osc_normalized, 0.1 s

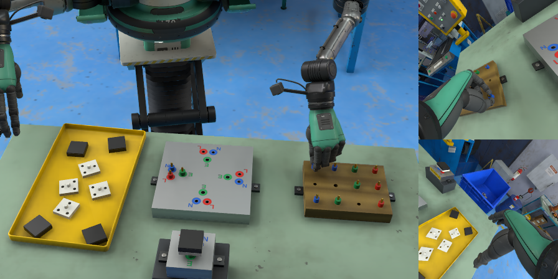R 539 -344 272, 0 0 -100, 100 0 0, 96, tips 15 -12 123, 21 106 124, 4 106 125, -13 107 122, -28 104 102. L 557 303 47, 0 1 -100, -100 0 0, 0, tips 15 -36 124, 16 -58 125, 7 -43 72, -10 -40 63, -21 -39 57. Base. Camera 1456 -86 997, -73 11 -68, 15 99 0

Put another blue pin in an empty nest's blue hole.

[0.000, 0.000, 0.000, 0.000, 0.000, 0.000, -1.00, 0.000, 0.000, 0.000, 0.000, 0.000, 0.000, 0.000, 0.000, 0.000, 0.000, 0.000, 0.000, 0.000, 0.000, 0.000, 0.000, 0.000, 0.037, 0.000, 0.000, 0.000, 1.00, 0.000, 0.000, 0.000, 0.000, 0.000, 0.000, 0.002, 0.000, -0.006, 0.000, 0.000, 0.000, 0.005, -0.007, -0.010, 0.000, 0.000, 0.000]
